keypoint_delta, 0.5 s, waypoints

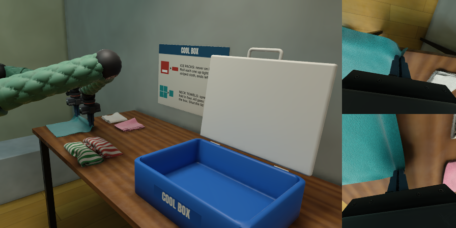R -459 485 1450, 3 100 2, 78 -4 63, 3. L -604 483 1632, 3 100 3, 78 -4 62, 4. Camera 525, 1 27 96, 100 -3 0

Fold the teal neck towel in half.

R454461463538498531530491525 L454462464530491524538498530
